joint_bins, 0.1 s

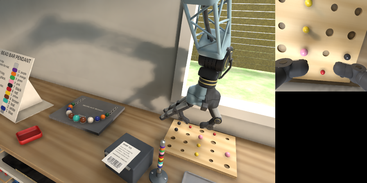R joints 25 63 14 67 -12 53 -109, 864 -239 72, -1 6 -100, -14 99 6, 38, tips 0 -32 158, 30 125 157, 0 30 160, -30 122 159. Torso joints 634. Camera 277 -290 480, 79 42 -44, 48 -88 3

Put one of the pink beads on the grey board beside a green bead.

129 130 128 126 128 128 127 64 128 128 128 128 128 128 128 128 128 128 128 128 128
